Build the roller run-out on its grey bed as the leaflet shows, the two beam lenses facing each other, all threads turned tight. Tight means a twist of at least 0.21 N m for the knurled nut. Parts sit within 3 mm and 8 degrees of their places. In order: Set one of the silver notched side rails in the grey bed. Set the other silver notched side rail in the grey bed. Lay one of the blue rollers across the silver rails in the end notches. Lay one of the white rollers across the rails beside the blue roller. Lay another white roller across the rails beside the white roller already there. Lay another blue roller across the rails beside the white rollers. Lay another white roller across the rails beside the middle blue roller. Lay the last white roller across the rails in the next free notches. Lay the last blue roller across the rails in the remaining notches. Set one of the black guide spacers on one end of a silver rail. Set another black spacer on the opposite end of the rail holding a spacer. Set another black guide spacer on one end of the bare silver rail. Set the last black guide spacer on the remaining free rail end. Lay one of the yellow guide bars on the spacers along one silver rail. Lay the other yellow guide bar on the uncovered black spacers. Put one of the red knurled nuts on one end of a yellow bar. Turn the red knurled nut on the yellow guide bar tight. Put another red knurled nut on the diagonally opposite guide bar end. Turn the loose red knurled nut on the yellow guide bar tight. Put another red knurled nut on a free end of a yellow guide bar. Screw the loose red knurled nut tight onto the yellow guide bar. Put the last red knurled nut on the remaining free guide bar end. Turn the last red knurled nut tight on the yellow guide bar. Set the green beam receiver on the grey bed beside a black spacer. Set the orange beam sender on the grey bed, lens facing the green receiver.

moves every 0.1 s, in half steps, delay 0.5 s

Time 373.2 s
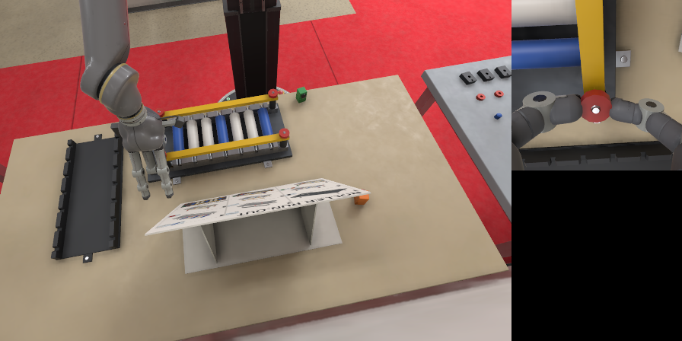C564 R430667340500600497499497400021t500476657i530614665m500520659r470613666e446533415

R498498500500608502500
R498498500500608500500i500496502r500499500
R498498500500610500500
R498498500500610500500e535508481
R498500500500610500500i500498501r500498501
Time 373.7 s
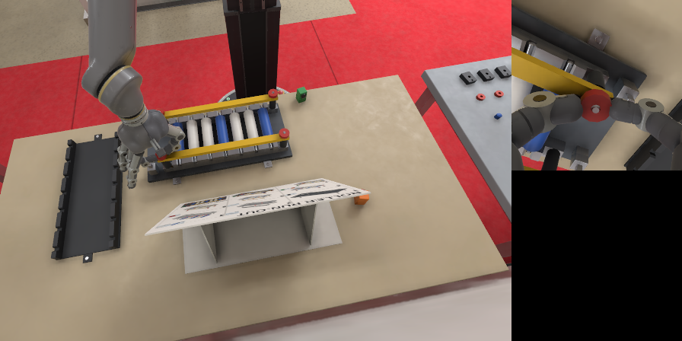C564 R430667341498600499413498451021t500476657i530602673m500520659r470601674e457531410

R500500502500610500500
R500500500500496500500
hold
hold
hold
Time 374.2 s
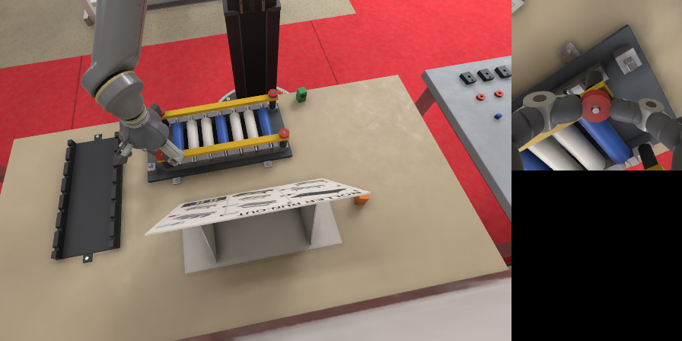C564 R430667341498600501414498551021t500476657i530596676m500520659r470598675e468532404

hold
Rt500512494m500481490
R500502502t500505498m500491496
R500500502t500499500m500499500
Rt500498500m500501500
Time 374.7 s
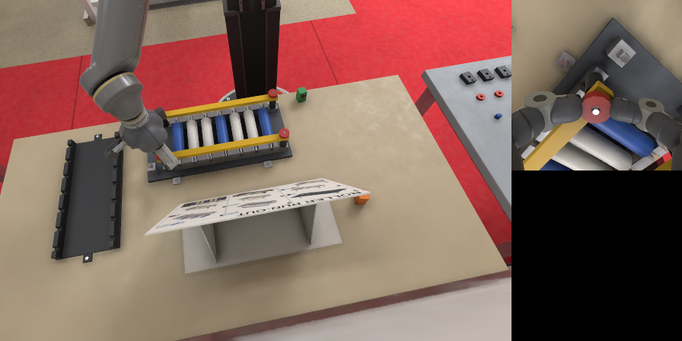C564 R430667341498600501425498567021t500476657i530595676m500520659r470596676e471533403

R500498500t500497500m500502500
R500490500t500497500m500504500
R500466500t500492502i500511494m500509500r500511494
R500442500t500494500i500517491r500517490
R500434500t500496500i500519489m500505500r500520487
R500444500t500499499i500516489r500516489
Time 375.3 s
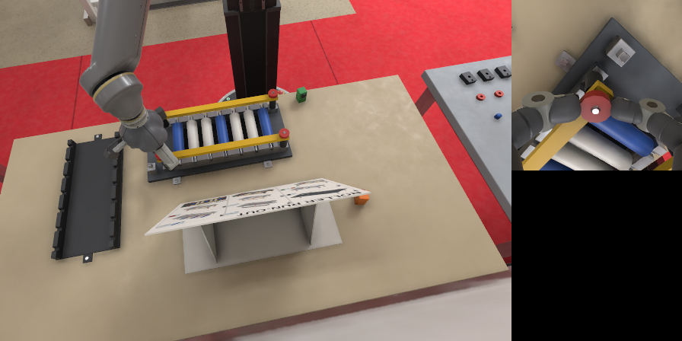C564 R430667341498600501426498567025t500474658i530595676m500522660r470596676e471533403

R500468500i500511492r500513490
Ri500509492
hold
R500500500i500505496r500502498
Rt500500501i500505496
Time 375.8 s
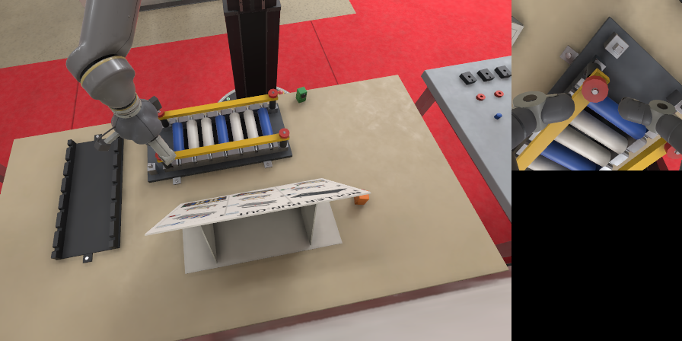C564 R430656341498600501425498567040t500467658i530611668m500531660r470611668e472527407

Rt500493508m500507507r500501499
Rt500476518i500503497m500525517
Rt500457519m500546518
Rt500453511m500549509
hold
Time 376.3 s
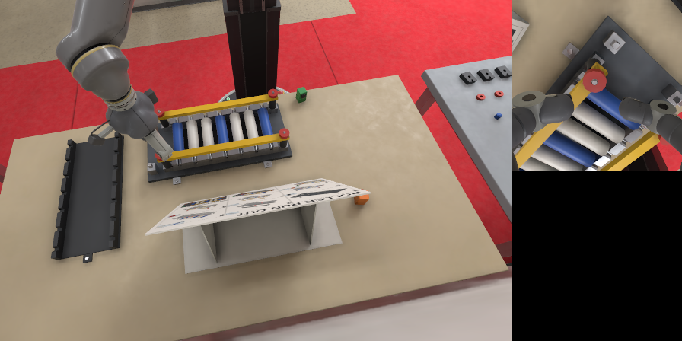C564 R430652341498600501425498566040t500467658i530620661m500531660r470623658e473525408

Rm500515498
Rt500490497
Rt500494498
R506500502500498500500t500500498m500495500
R531500519500494500500t500511499m500487500
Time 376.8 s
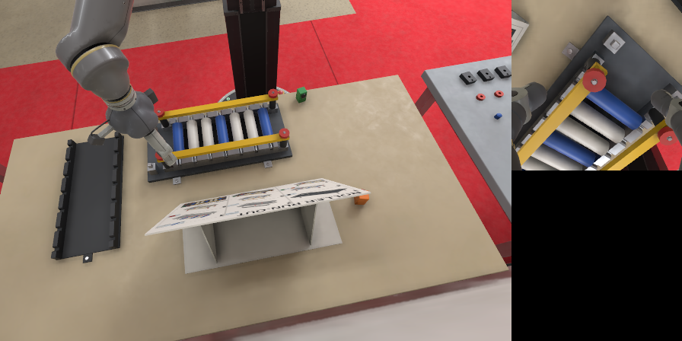C564 R430652341498600501425498567124t500428679i530625657m500576680r470624657e473525408

R561498538500490500500m500488500
R586496555500486502500t500511500m500489500e537448537
R602496566500484502500t500508500m500489500e544446546
R607496570502484500500t500507500m500488500e548450546
R609496570502484500500t500506500m500489500
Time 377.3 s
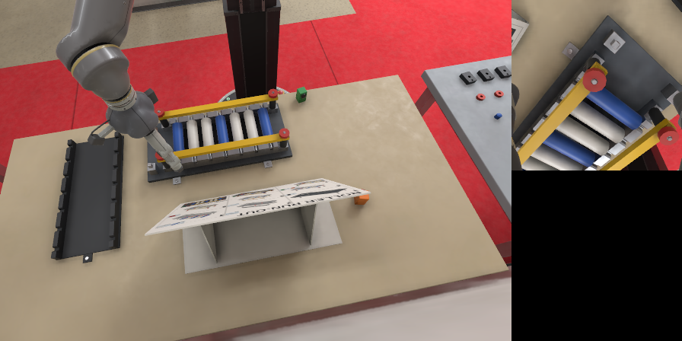C564 R430652341498600501425498566152t500410676i530625657m500589678r470624657e473525408

R607498570502482500500t500506500m500488500
R607498570502482500500t500507500m500488500
R607498568502484500500t500508500m500488500
R607498568502484500500t500509500m500488500
R607498568502482500500t500509500m500488500
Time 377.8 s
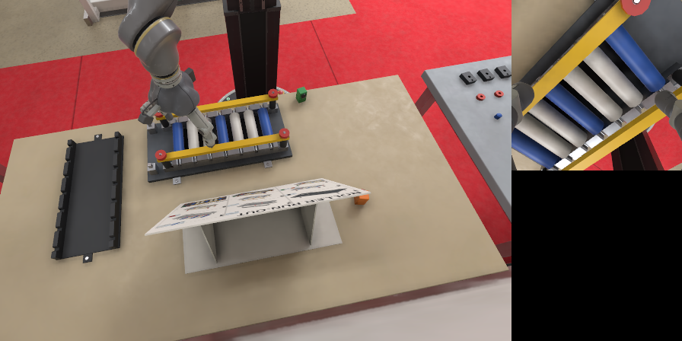C564 R454652356497600501417497556120t500425676i530625657m500569678r470624657e484512419

R607496570502482500500t500509500m500488500
R607498570502482500500t500510500m500488500
R607500570502482500500t500510500m500495500
R607506568502482500500t500509500m500495500
R605516568502484500500t500511500m500497500e537498519
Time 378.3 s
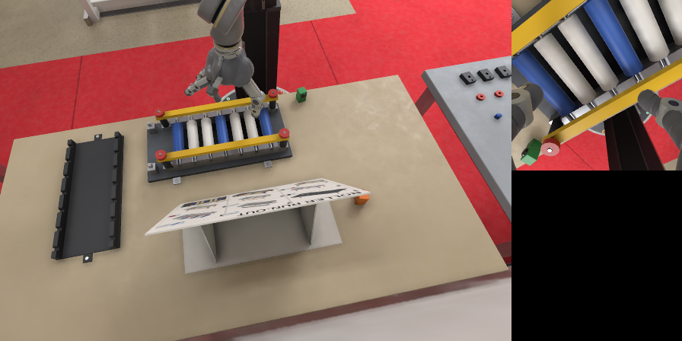C564 R484651375496600500409496541093t500435676i530625657m500551678r470624657e498502432

R600536564502484500500t500512500m500497500e544510498
R586554555502484500500t500512500
R561566538502484500500t500502499i500499501m500494499
R531566521500488500500t500508498i500494505m500485496r500495504
R510542506500494498500t500503499i500500501m500498499r500501500
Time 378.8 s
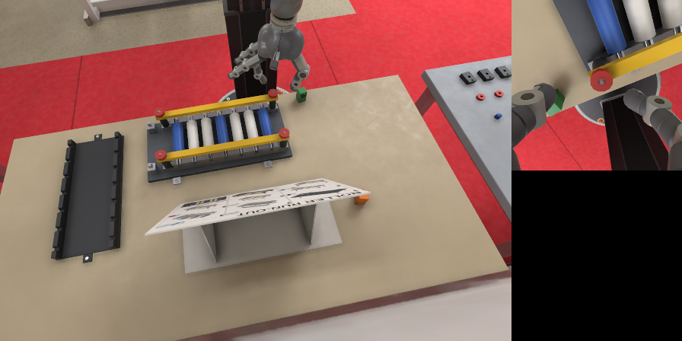C564 R514651395495600500403495525067t500448676i530625657m500538678r470624657e509497444

Rt500504500m500505501
R498498500i500503497
Rm500505501
R500500500500506500500
R500500498500530500500
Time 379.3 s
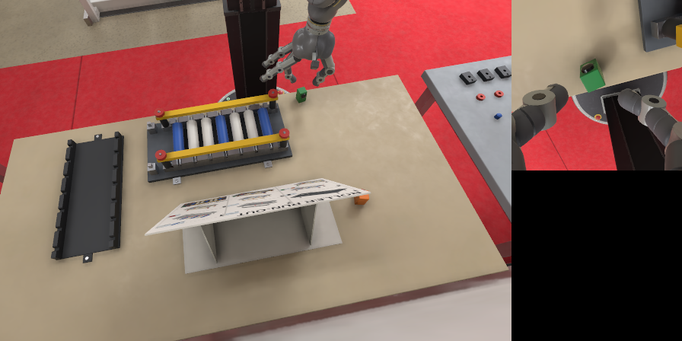C564 R534666408493600501401493510046t500460676i530623658m500529677r470623658e525504438

R500500500500556498500
R500500500500570498500
R498500498500576500500
R498500498500578500500
R500502500500576500500
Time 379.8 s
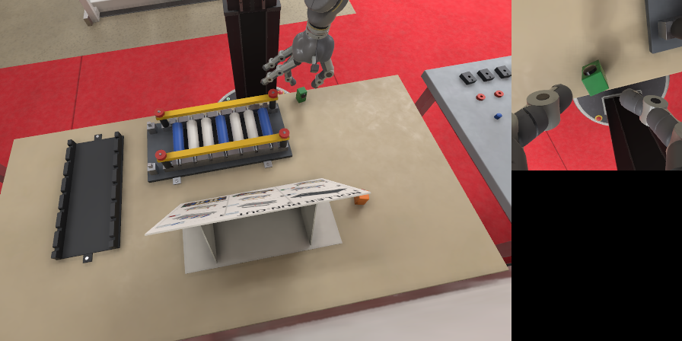C564 R534667408494600501401494512047t500463676i530624657m500534678r470625657e525505436

R500502500500570500500
R500500498502558500500e528506511
R500500498502534500500
hold
hold
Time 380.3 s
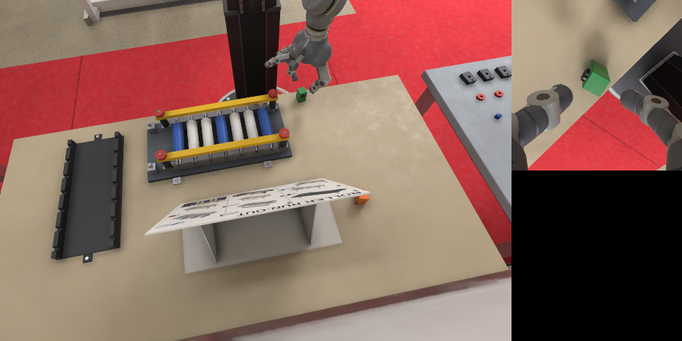C564 R534668408496600504429495570048t500463676i530624657m500534678r470625657e528505437

hold
R498522500
R498546498500496502500
R498554498
R500546500
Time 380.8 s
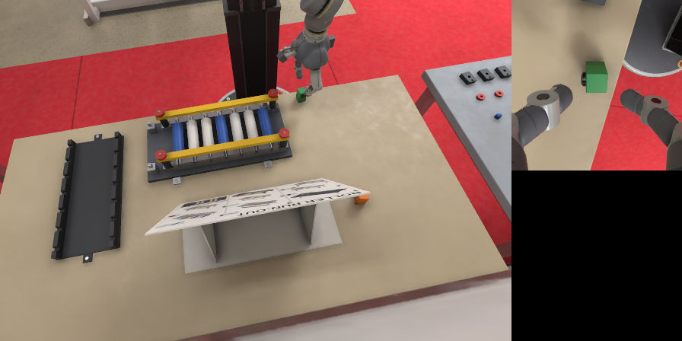C564 R534668408498600506465494594048t500463676i530624657m500534678r470625657e532507439

R500526500498500498500
hold
hold
hold
Rt500504500m500496500
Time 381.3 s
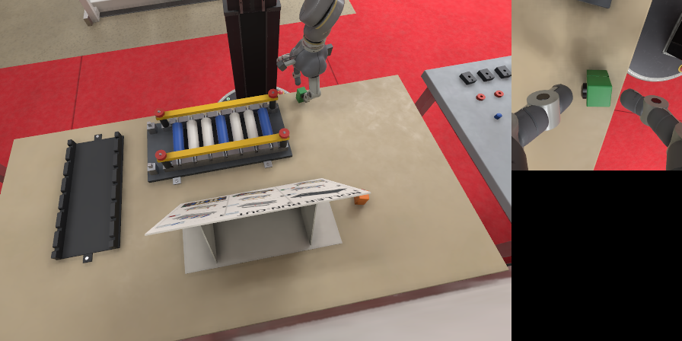C564 R534676407497600506463493593048t500463676i530624657m500534678r470625657e535512432

R498500500t500512500m500488500
hold
Rt500501500m500499500
Rt500506498i500498502m500491497r500497503
Rt500514495i500496504m500477491r500493506
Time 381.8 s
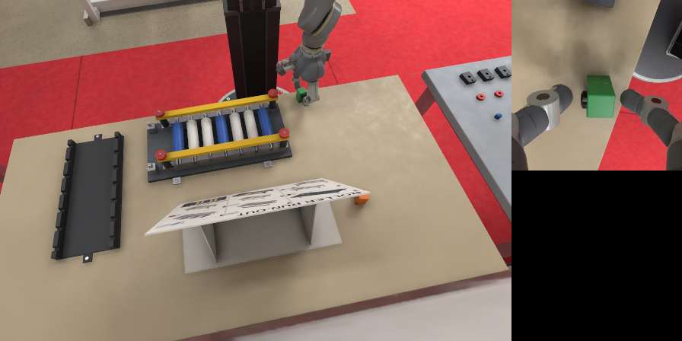C564 R534679407498600505463494593048t500463676i530624657m500534678r470625657e534514428

Rt500524491i500493506m500466485r500493506
Ri500492506m500467485r500492506
R500494500500498500500t500523491i500492506r500492506
R496464500500486500500i500492506r500492506
R488430498500472498500i500492505r500492505
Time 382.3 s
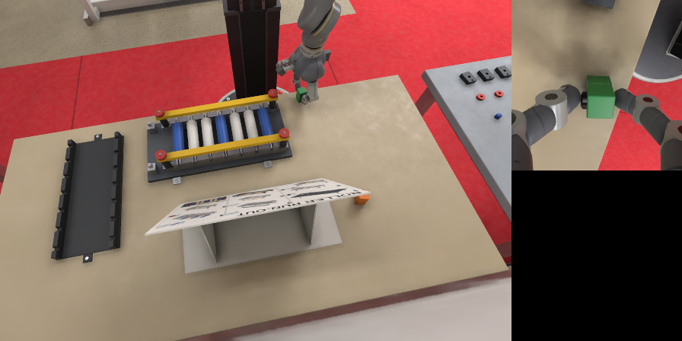C564 R534679407498600505463494593030t500472676i530624657m500525678r470625657e534514428

R466408493500456498500i500492505r500492505
R441402484500444498500i500492505r500492505
R419410475500438496500i500492505r500492505
R403424470498438498500i500492505r500494503
R395440468498438498500i500492504
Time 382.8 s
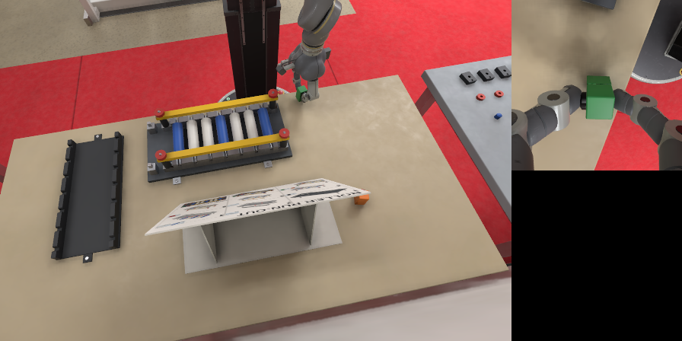C564 R534676407498600505459494591025t500474675i530613666m500523677r470612667e534512431

R391450466500438500500
R389460460500440500500r500497501
R390466456498440500500
R392470454498440500500i500498501r500496501
R394470452500440500500
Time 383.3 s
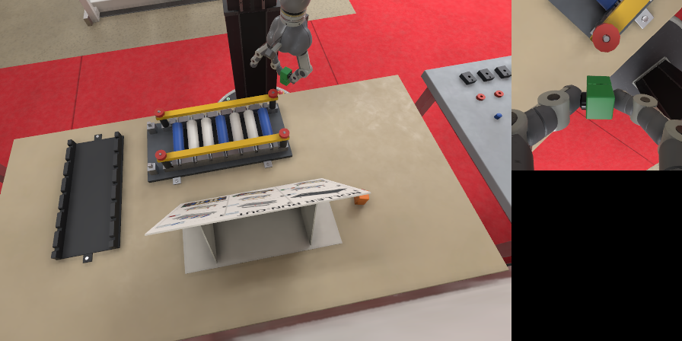C564 R516652402499600503419498559025t500474675i530601673m500523677r470600674e513496448

R394472446500440500500
R392474440498440502500
R394476434496438502500
R399478432496438500500e452520460
R401484426498438500500e446526454
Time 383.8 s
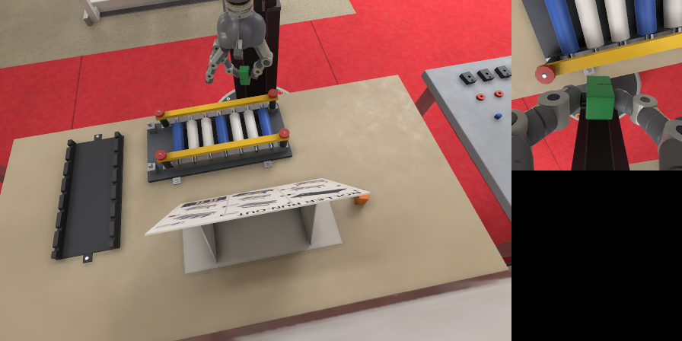C564 R486640391500600501400500504025t500474675i530596676m500523677r470596676e498493450

R401490422498438502500
R405500420496438502500
R409512418496438502500
R413532419496438502500
R419550421496438502500
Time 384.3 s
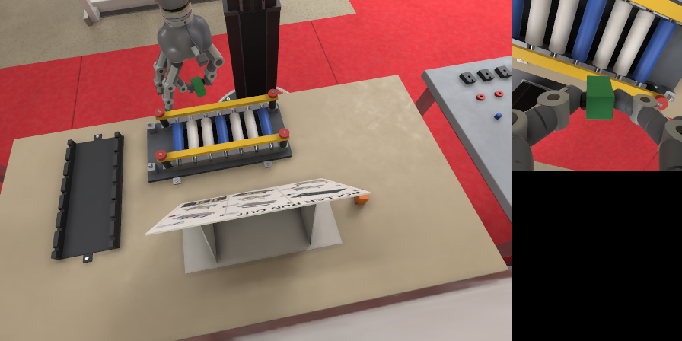C564 R457633374500600499415500448025t500474675i530594676m500523677r470594676e487497441

R435574433494438504500
R450594448494438504500
R469602467494442504500
R485598481494450504500
R496562494496468502500
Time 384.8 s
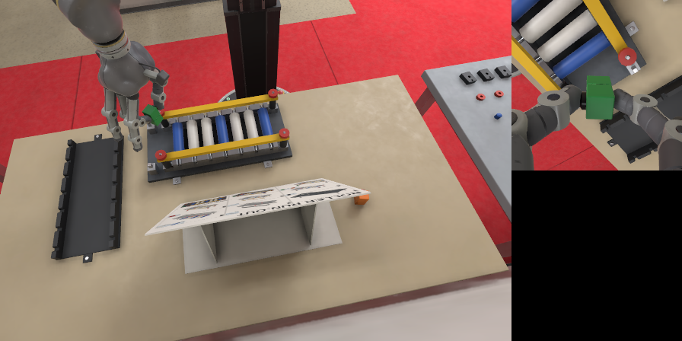C564 R431635352501600498459498409025t500474675i530594676m500523677r470594676e470510424

R504522498
hold
R504500502
hold
R504506500502502502500
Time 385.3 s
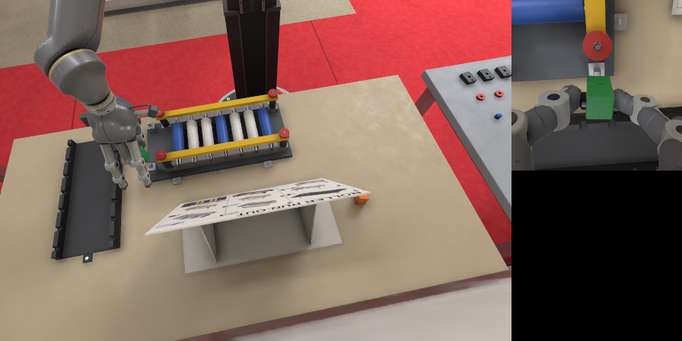C564 R418660339501600495514495401025t500474675i530594676m500523677r470594676e454531412

R508512500504502502500
R508514500
R502512502
R500510502
R500512500
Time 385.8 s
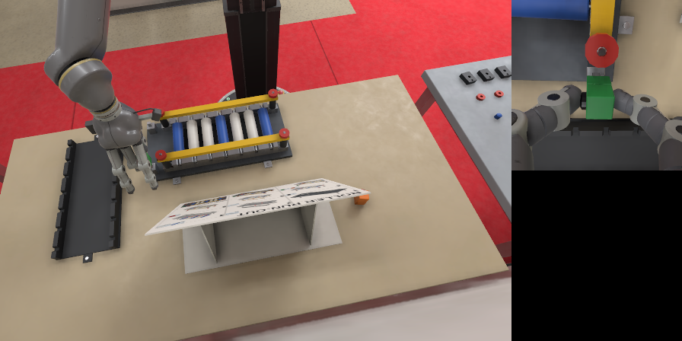C564 R419663339501600494519494402025t500474675i530594676m500523677r470594676e453532412

hold
hold
hold
hold
R500510500
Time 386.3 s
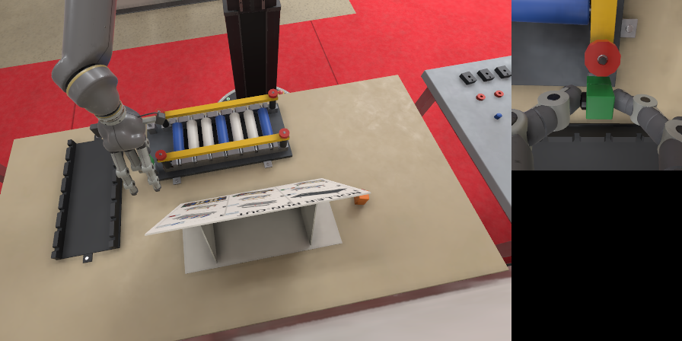C564 R419666339500600496518496402025t500474675i530594676m500523677r470594676e454534410

R500516500
R500512500
hold
hold
hold
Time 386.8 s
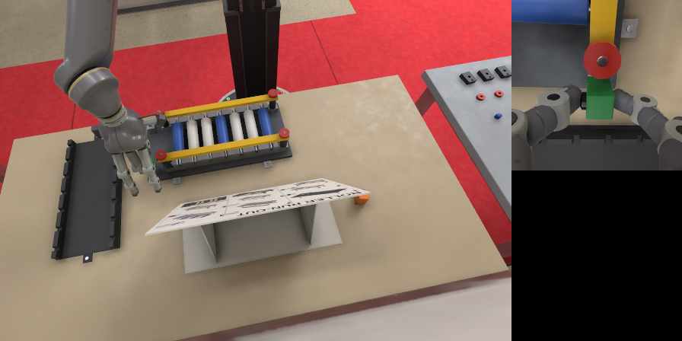C564 R419667339500600496518496402025t500474675i530594676m500523677r470594676e454534409

R500502500t500512496m500483494
Rt500501500m500499500
Rt500498500m500501500
R500500500t500497500m500502500
R502498500t500497500m500503500
R502490502t500492500i500509496m500508500r500509496
R502470502i500517491m500508500r500519490
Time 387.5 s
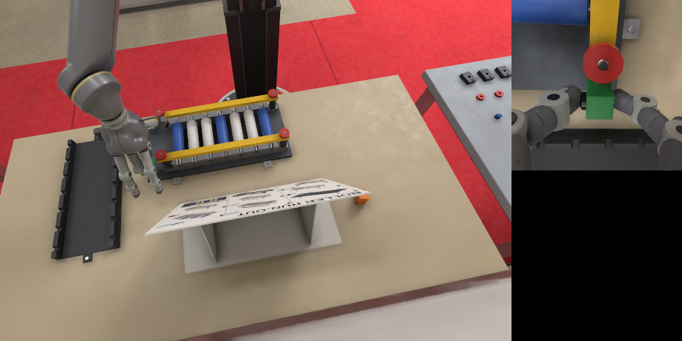C564 R419669339500600496518496402026t500474675i530594676m500523677r470594676e453536409

R506452502i500517490
R528450505i500516490m500503501r500516489
R558456510i500514489r500513490
R587460517502498500500i500511491r500511492
R607460522i500507494
R617464525r500503498
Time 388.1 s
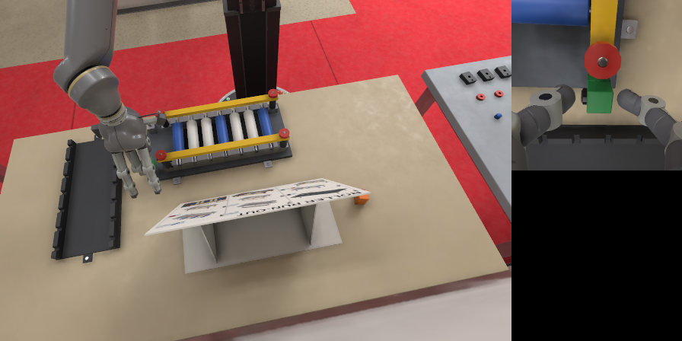C564 R420665339500600496518496402044t500465675i530606671m500532677r470607670e454534410

R621468525
R621474523
R621478521
R621484519
R623488519502504498500r500501499
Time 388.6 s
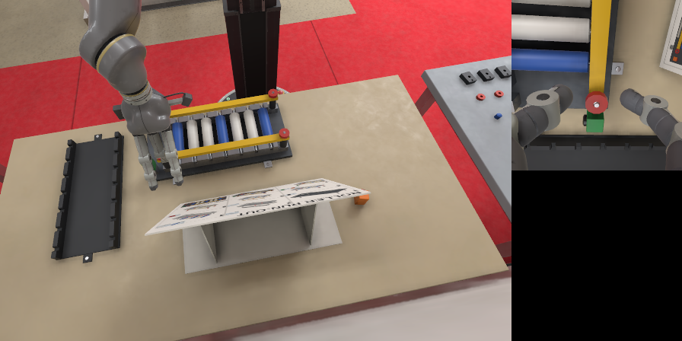C564 R441653343500600496519496402047t500464675i530623658m500534678r470624657e465520416

R623494519500506498500
R623498517500506500500
R624502515500508500500
R624506513500508498500r500502498
R624512511500508498500
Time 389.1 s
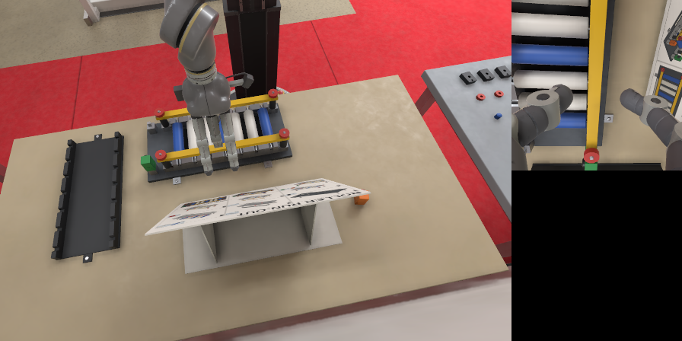C564 R475647350500600496518496402047t500464675i530624657m500534678r470624658e482509422

R624514509500510500500
R624516505500510500500
R622518501498508498500
R620522495498506498500
R621526487498506500500
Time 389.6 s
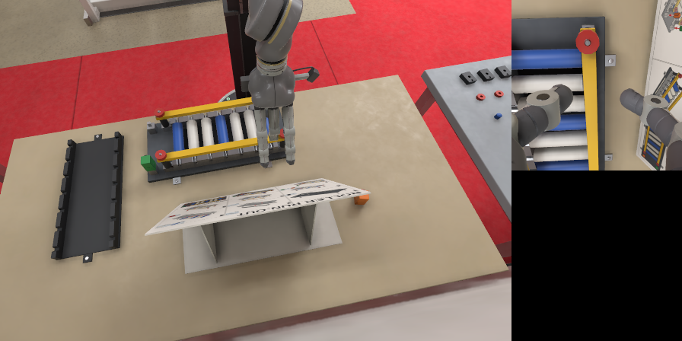C564 R510647354500600496511496401047t500464675i530624657m500534678r470623658e499506425

R617534476500504500500
R608540462500504498500
R580548437498508498500
R551550420496512498500
R521544421496514498500
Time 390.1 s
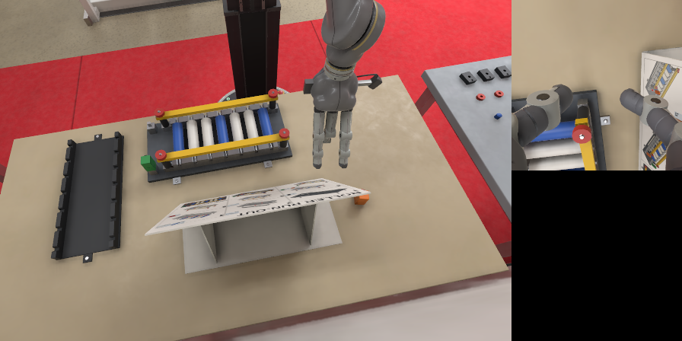C564 R544652354500600495503495400047t500464675i530624657m500534678r470623659e516512422

R501532434498512498500
R491516462
hold
hold
R498498500498500500500
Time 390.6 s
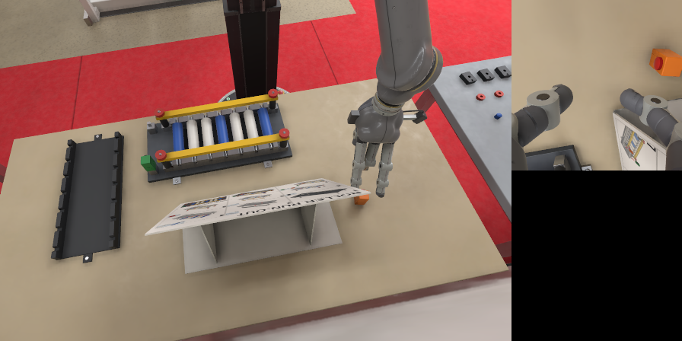C564 R567666337499600495493495400047t500464675i530624657m500534678r470623659e534534409

R500500492
R505500466
R510500440500496500500
R513502428500494500500
R512502436
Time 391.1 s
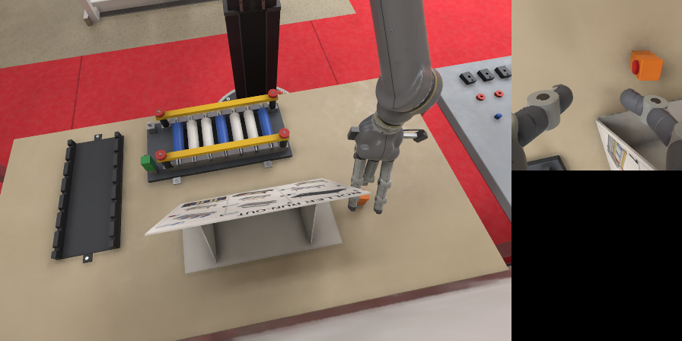C564 R566668332499600494490494401047t500464675i530624657m500534678r470623659e534538406

R507498464498498500500
R502498488
hold
hold
R500524500
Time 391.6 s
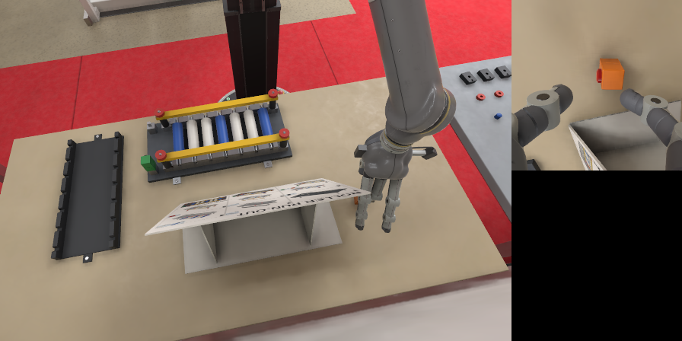C564 R568668319499600495493495400047t500464675i530624657m500534678r470623659e534547401

R500548502500502500500
R500554502
R500544498
R500526500
hold
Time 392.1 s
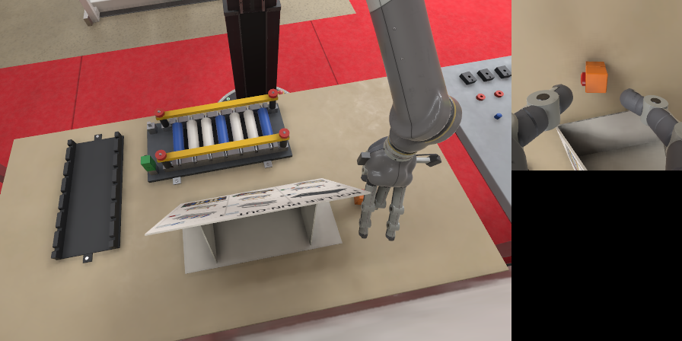C564 R569668316499600494493494400047t500464675i530624657m500534678r470623659e534551399

R500498500
hold
Rt500503501m500496500r500502498
Rt500511501m500488500
Rt500511500m500488500
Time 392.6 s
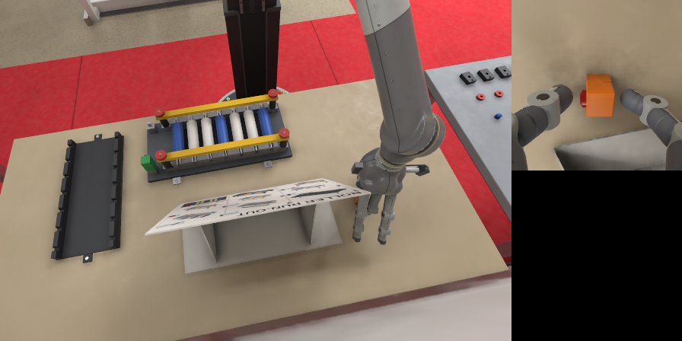C564 R569680316499600494492494400047t500464675i530624657m500534678r470623659e535559397

Rt500501500m500498500
Rt500507498i500498502m500490497r500501499
Rt500514495i500493506m500478491r500498502
Rt500523492m500467486r500494504
Rt500524491i500492506m500467485r500492506
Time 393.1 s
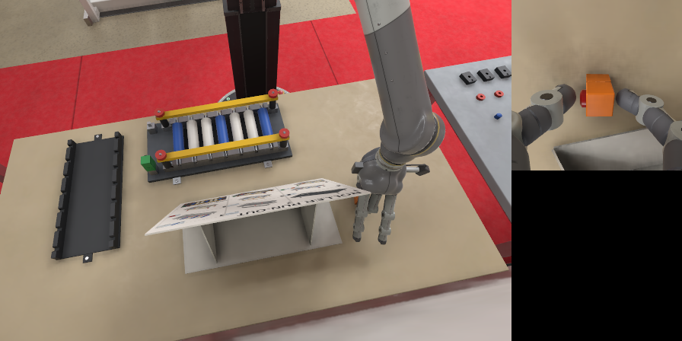C564 R569679316499600494492494400035t500469676i530624657m500527678r470622659e535558397

R500496502i500492506r500492506
R498476510500498500500t500522492i500492506m500468486r500496502
R495454524500492500500t500521492i500492505m500469486r500499500
R490444554500482500500i500492505m500470487r500501499
R483444581500476502500t500520492i500492505r500503498
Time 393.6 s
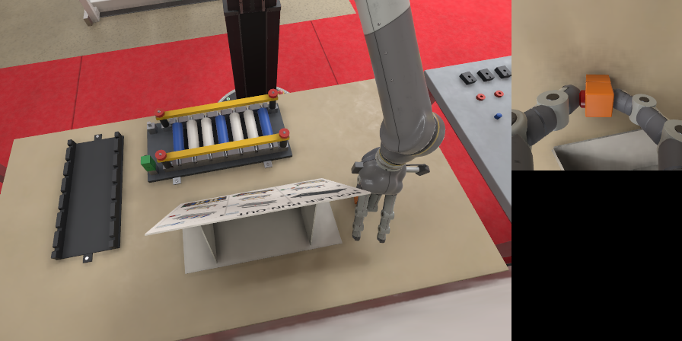C564 R569679316499600494492494400026t500473675i530618662m500522677r470616665e535558397

R476446599500472502500i500492505m500471487
R470448607500474502500
R456454606502492502500
R442458604502514500500
R428464595504534498500
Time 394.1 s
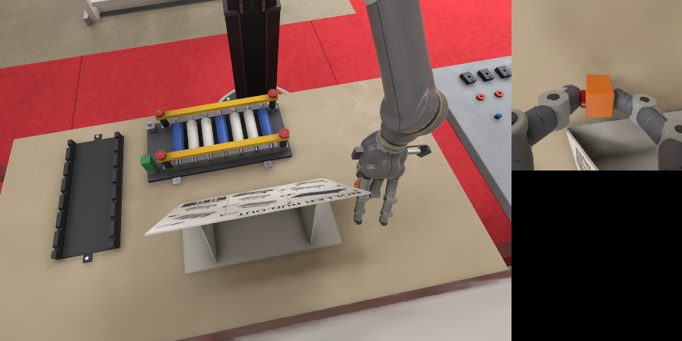C564 R567670324500600493502493400025t500474675i530606671m500522677r470604673e534547401

R416466591504550498500
R409470583506564498500
R407472576506572496500
R405476570506576496500
R403478564504580498500
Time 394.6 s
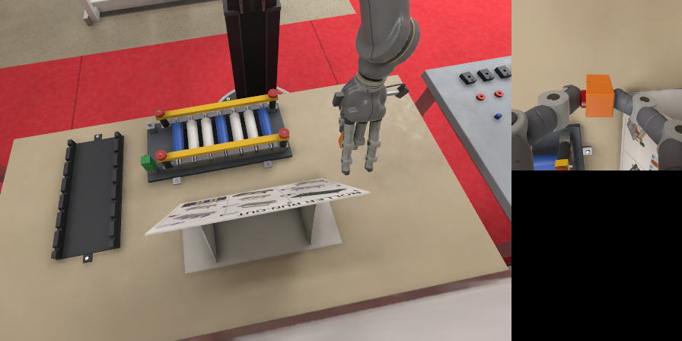C564 R556657353500600492507492401025t500474675i530599675m500522677r470604673e526519418

R402480558504580498500
R400482554506580498500
R390486550506580498500
R384488546504578500500
R382490539504574500500
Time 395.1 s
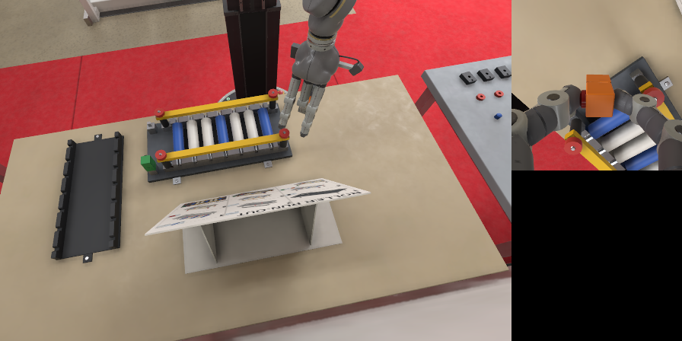C564 R530649375500600495446496416025t500474675i530599675m500522677r470604673e517503435

R379492533504572500500
R377496525504568502500
R375500521504564502500
R373502515504558502500
R372504509504556502500
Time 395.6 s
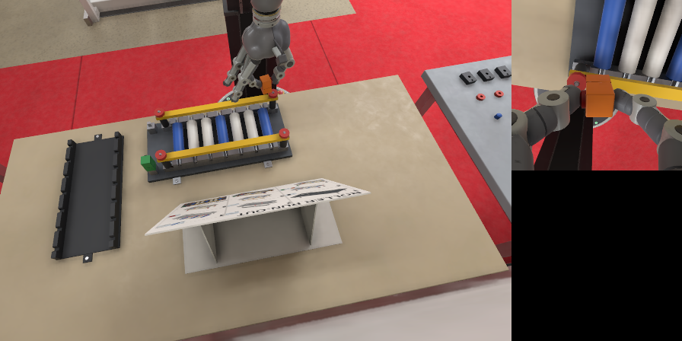C564 R501645389500600498403500476025t500474675i530599675m500522677r470604673e507495447

R372506503502552504500e466518455
R374508501502548504500e462524450
R374510497502548504500e462532442
R376512491502550504500e460538438
R376514485502550504500
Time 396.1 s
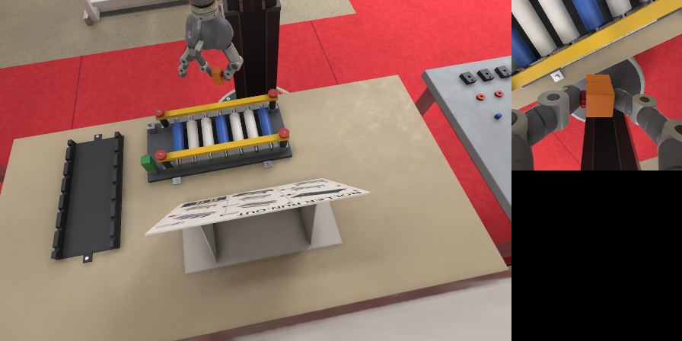C564 R466644395501600502407500537025t500474675i530599675m500522677r470605673e499495445

R381518479502552504500
R397522468502550504500
R422526455500544504500
R458534440500536504500
R491540430500528504500
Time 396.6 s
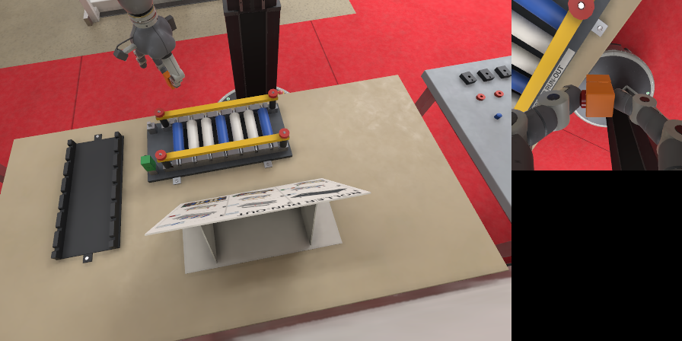C564 R431647395500600504435497576025t500474675i530599675m500522677r470605672e488503430

R506546438500520502500
R510548458500514502500
R505532480
R502510492
hold
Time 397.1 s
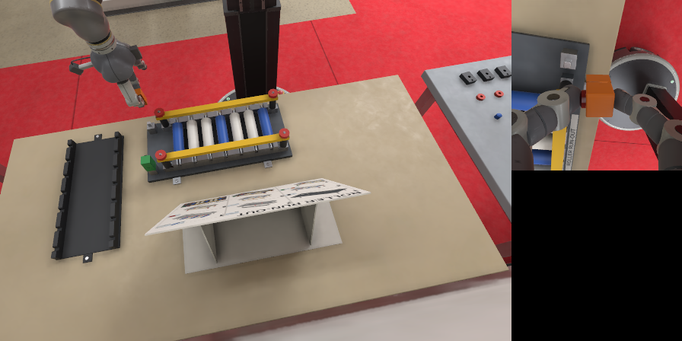C564 R410655383500600506472494596025t500474675i530599675m500522677r470605672e478519412

R502498502498500500500
hold
R500500500
R502506498498502500500
R502512500498504500500
